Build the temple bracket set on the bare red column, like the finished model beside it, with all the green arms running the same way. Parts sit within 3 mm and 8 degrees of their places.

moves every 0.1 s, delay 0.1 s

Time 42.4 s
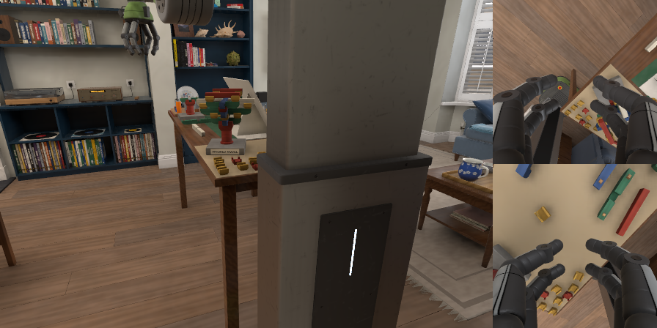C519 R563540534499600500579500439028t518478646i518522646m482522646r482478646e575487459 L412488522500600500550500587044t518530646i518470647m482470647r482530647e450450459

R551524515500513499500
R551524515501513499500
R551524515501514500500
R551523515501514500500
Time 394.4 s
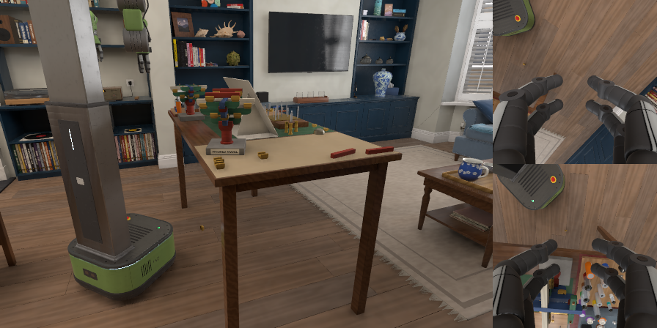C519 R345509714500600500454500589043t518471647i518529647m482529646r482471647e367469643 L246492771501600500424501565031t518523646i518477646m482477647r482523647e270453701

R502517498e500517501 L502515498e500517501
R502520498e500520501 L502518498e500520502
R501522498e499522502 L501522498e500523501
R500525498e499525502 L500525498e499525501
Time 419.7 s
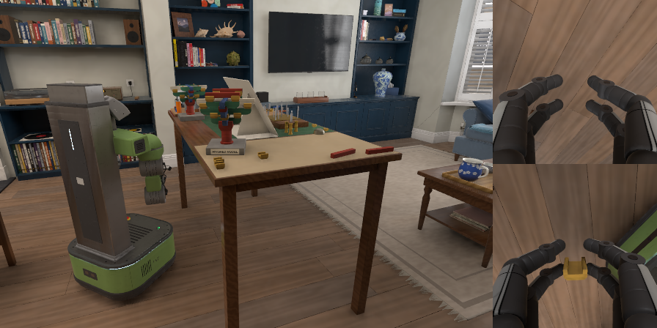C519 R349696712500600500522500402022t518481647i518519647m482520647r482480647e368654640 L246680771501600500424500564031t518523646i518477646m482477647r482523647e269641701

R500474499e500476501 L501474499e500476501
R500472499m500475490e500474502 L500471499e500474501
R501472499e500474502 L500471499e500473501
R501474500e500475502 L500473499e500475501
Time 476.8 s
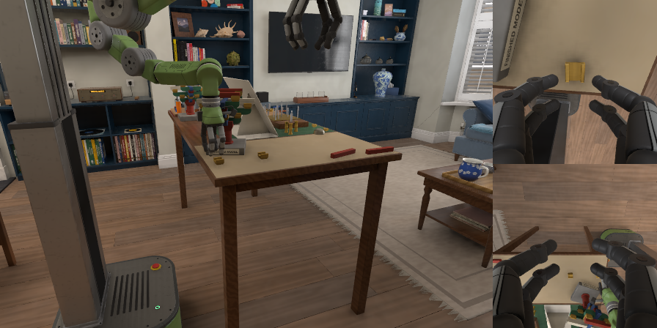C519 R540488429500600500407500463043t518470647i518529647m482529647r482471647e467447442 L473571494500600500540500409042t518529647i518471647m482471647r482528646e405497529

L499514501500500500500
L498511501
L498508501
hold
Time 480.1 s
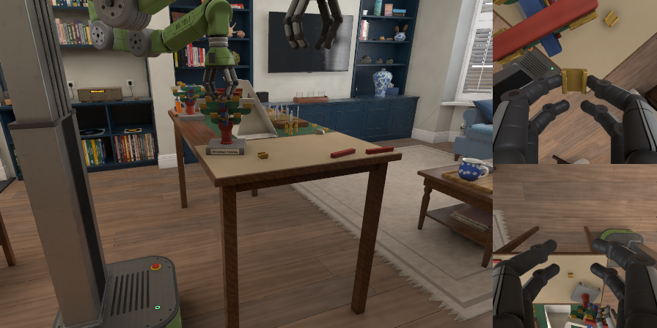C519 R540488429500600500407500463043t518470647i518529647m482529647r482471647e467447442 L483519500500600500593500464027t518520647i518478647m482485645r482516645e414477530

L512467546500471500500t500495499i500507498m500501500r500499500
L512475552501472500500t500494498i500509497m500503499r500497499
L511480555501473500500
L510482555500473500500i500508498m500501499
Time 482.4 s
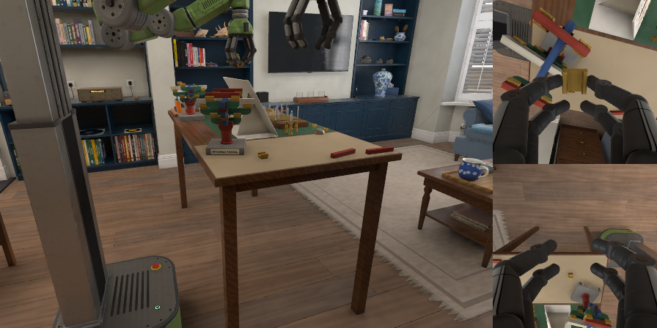C519 R540488429500600500407500463043t518470647i518529647m482529647r482471647e467447442 L497498549500600500585500553026t518520647i518478646m482488644r482513644e424463548

L498500501t500494499i500508498m500498501r500502501 B513504515
Lt500495498i500506498m500496501r500504501 B519506524
Lt500496499i500505499m500495502r500505502 B525508533
Lt500497499i500504499r500505501 B531510540
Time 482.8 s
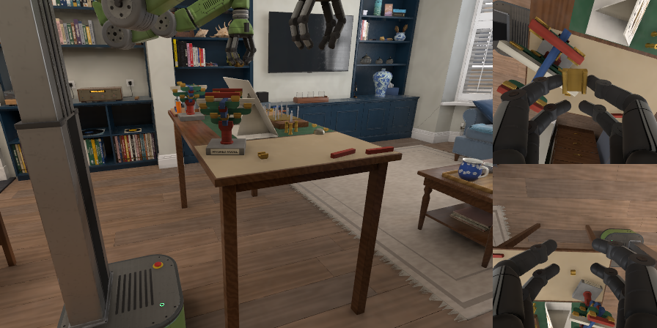C519 R548488442500600501409501458043t518470647i518529647m482529647r482471647e477447454 L498497559500600500582500558026t518520647i518478646m482486645r482515645e427463556

Lm500496501r500504501 B536512546
Li500504499 B540513551
B544514556
Lt500496499i500506499m500501500r500499500 B547516560
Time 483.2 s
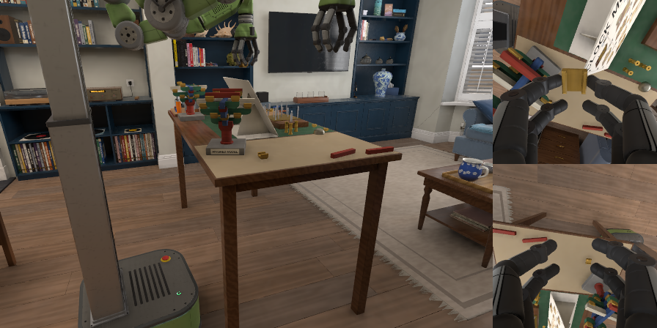C519 R568488479500600500416500445043t518470647i518529647m482529647r482471647e496447482 L501498588500600500573500569027t518520647i518478647m482482646r482519646e431463575

Lt500495498i500508498m500503499r500497499 B548517563
Lt500494498i500509498m500504499 B550518565
Lt500495498i500508498 B550517566
Li500507498m500501500 B550517565
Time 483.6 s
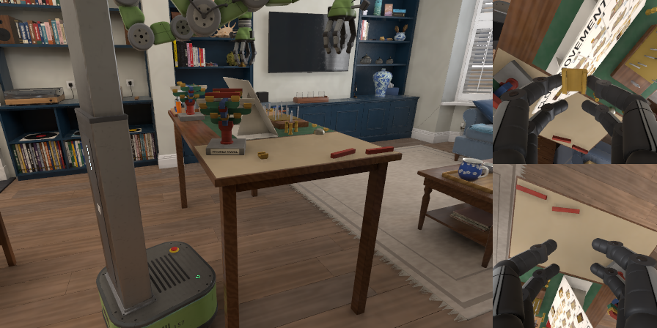C519 R584488532500600500428500430043t518470647i518529647m482529647r482471647e513447521 L498498626500600500558500581026t518520647i518478647m482485645r482517645e431463600

Lt500496499r500501500 B549517563
L497498498i500506498m500499500 B547516560
B543515556
B539513551
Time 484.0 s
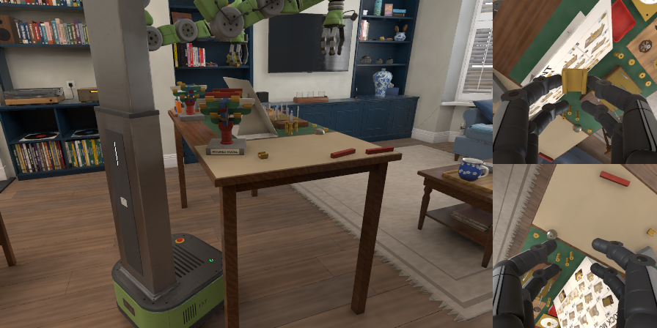C519 R590488586500600500443500418043t518470647i518529647m482529647r482471647e522447560 L488498662500600500542500591027t518520647i518478647m482485645r482517645e427463623

B535512546
Li500507498r500499500 B531510540
Lt500495498m500501500 B526508532
Lt500494498 B519506524
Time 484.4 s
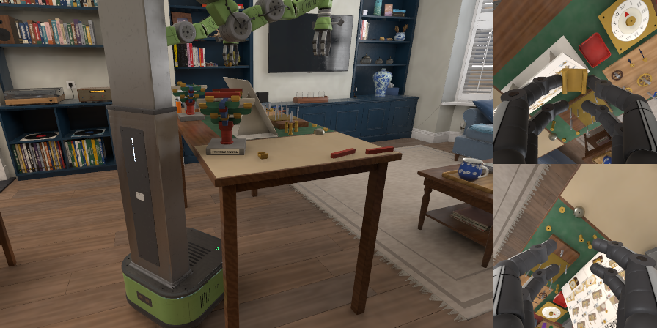C519 R588488624500600500454500411043t518470647i518529647m482529647r482471647e524447587 L477498686500600500530500596027t518520647i518478647m482484645r482517645e422463638

B512504516
Lt500495499 B506501508
hold
hold
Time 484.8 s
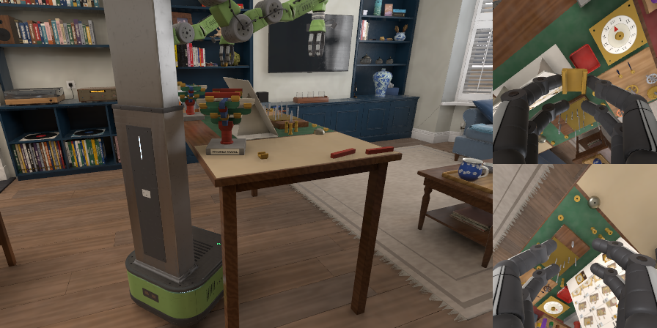C519 R586488636500600500458500409043t518470647i518529647m482529647r482471647e524447594 L473498693500600500526500597026t518520647i518478647m482485645r482517645e421463641

Lt500496499i500506499m500499501r500501501
Li500505499m500497501r500502501
Lt500497499i500504499r500503501
Li500504499m500497500
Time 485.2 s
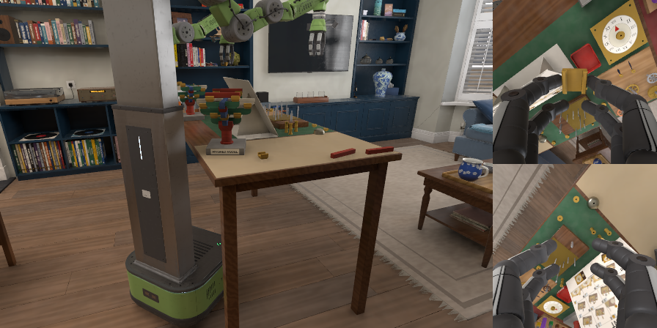C519 R587488634500600500458500409043t518470647i518529647m482529647r482471647e524447594 L473498692500600500526500597027t518520647i518478647m482484646r482518646e421463642

Lt500498499i500503499r500502500
hold
Lt500496499i500505499m500501500r500499500
L498499498t500494498i500509498m500504499r500496499
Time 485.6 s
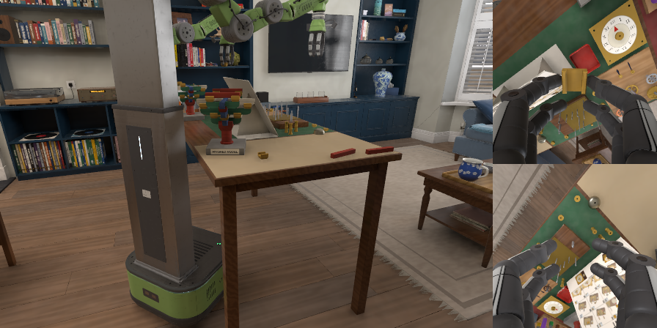C519 R587488635500600500458500409043t518470647i518529647m482529647r482471647e524447594 L473498693500600500526500597027t518520647i518477647m482482646r482520646e421463642

L491504502500497500500t500492498i500512497m500507498r500493498
L481511506500492500500t500493498i500511497e490508501
L468519510500486500500t500494498i500509497m500502499r500498499e482512499
L458524512500481500500t500495499i500507498m500498501r500502501e476514497
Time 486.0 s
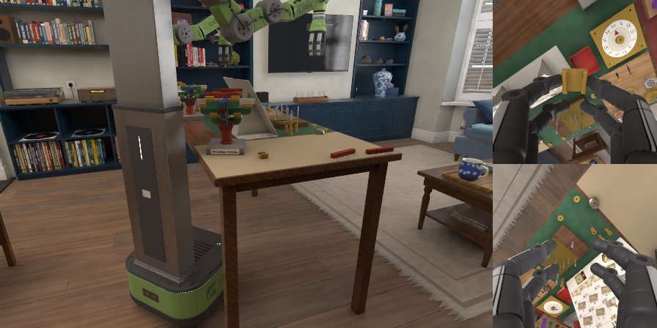C519 R587488635500600500458500409043t518470647i518529647m482529647r482471647e524447594 L468501694500600500518500598026t518520647i518478647m482488644r482514644e416466641

L452528514500479500500t500496499i500505499m500496502r500504502e474515496
L451529514500478500500t500497499m500495502r500505502e476516495
L454527513500479500500i500504499
L461523511500482500500t500497499i500504499r500503500
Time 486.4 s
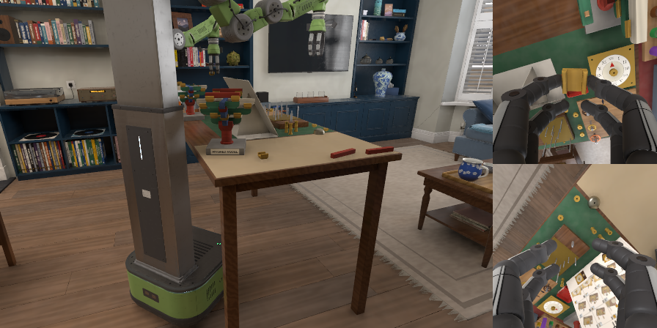C519 R586488635500600500458500409043t518470647i518529647m482529647r482471647e524447594 L448513701500600500486500599027t518520647i518478647m482484646r482518646e406473640

L470518509500487500500i500503499m500498500
L478513506501491501500r500502500
L487507503500495501500i500504499r500501500
L495502501500498500500t500496499i500506499m500501500r500498500
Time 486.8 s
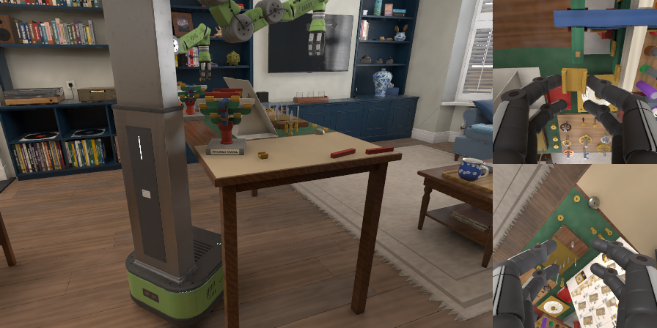C519 R587488635500600500458500409043t518470647i518529647m482529647r482471647e524447594 L438520705500600500469500595027t518520647i518477647m482482646r482520646e402478639

Lt500495498i500508498m500504499r500496499
hold
Lt500496499i500506498m500502500r500499500
L495501497m500499500
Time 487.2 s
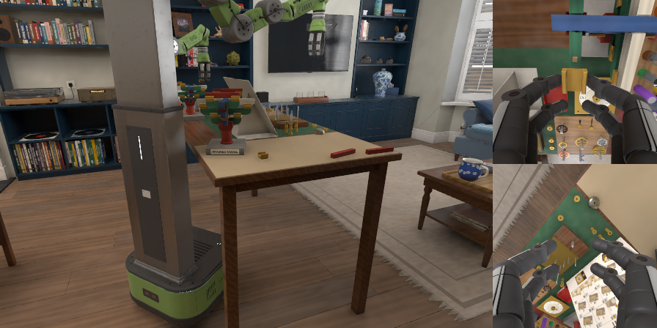C519 R587488635500600500458500409043t518470647i518529647m482529647r482471647e524447594 L437521706500600500468500595026t518520647i518478647m482484645r482517645e402478639

L489504495r500502500
L487506495t500497499i500504499m500498500r500502500
L489506496
L493506497500500501500
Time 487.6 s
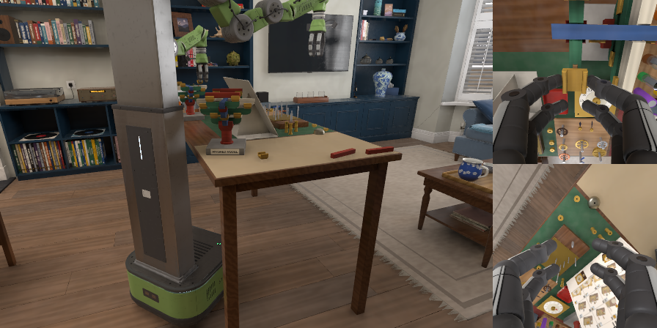C519 R587488635500600500458500409043t518470647i518529647m482529647r482471647e524447594 L433523704500600500468500595027t518520647i518478647m482483645r482519646e399480637

L496506498t500495499i500506499m500501500r500499500
L497505499t500494498i500508497m500503499r500497499
L498504499
L499503499t500495499i500507498m500501500r500498500
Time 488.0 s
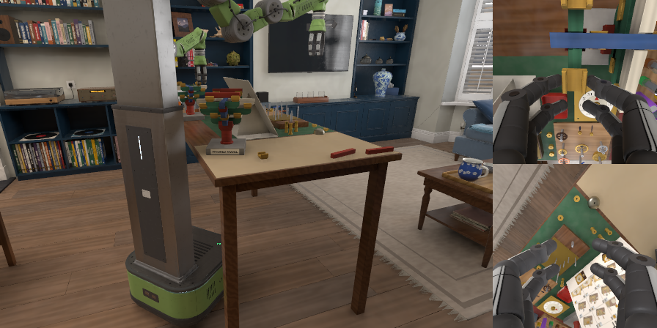C519 R587488635500600500458500409043t518470647i518529647m482529647r482471647e524447594 L432525704499600500468500595027t518520647i518478647m482484645r482518645e399481637

Lt500496499r500500501
Li500506499m500499501
Li500505499m500498501r500502501
Lt500497499i500504499r500502500
